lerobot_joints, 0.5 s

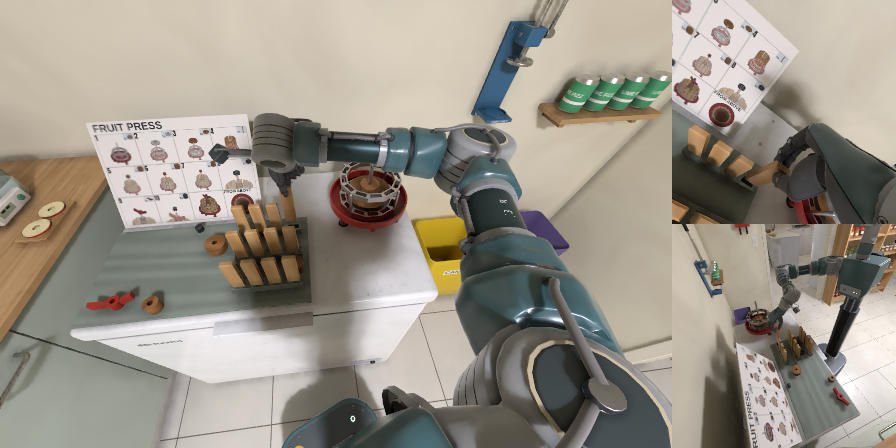R joints 82 43 -83 105 48 -88 81, 596 -138 183, 0 0 -100, 94 -35 0, 7, tips 15 34 124, 23 56 125, 7 56 125, -10 40 62, -21 38 55. Torso joints 748. Base. Camera 122 -38 614, 56 -29 -77, -46 -89 0
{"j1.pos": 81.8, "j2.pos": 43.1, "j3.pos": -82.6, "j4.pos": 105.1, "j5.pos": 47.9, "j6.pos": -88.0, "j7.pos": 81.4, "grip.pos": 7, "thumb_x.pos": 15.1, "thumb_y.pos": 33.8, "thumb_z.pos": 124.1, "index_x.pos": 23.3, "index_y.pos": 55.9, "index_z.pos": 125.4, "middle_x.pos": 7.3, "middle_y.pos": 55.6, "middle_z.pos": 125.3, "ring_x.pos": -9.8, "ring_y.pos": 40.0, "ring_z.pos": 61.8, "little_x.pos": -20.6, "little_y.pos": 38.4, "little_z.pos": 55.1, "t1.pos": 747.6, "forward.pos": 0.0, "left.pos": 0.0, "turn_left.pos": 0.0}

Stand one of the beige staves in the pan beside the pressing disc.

{"j1.pos": 88.0, "j2.pos": 44.5, "j3.pos": -77.5, "j4.pos": 99.8, "j5.pos": 52.7, "j6.pos": -97.2, "j7.pos": 80.6, "grip.pos": 0, "thumb_x.pos": 16.9, "thumb_y.pos": 51.2, "thumb_z.pos": 118.1, "index_x.pos": 21.9, "index_y.pos": 48.7, "index_z.pos": 122.7, "middle_x.pos": 6.1, "middle_y.pos": 47.0, "middle_z.pos": 121.3, "ring_x.pos": -10.0, "ring_y.pos": 40.2, "ring_z.pos": 61.9, "little_x.pos": -20.1, "little_y.pos": 38.3, "little_z.pos": 55.1, "t1.pos": 747.6, "forward.pos": 0.0, "left.pos": 0.1, "turn_left.pos": 0.0}
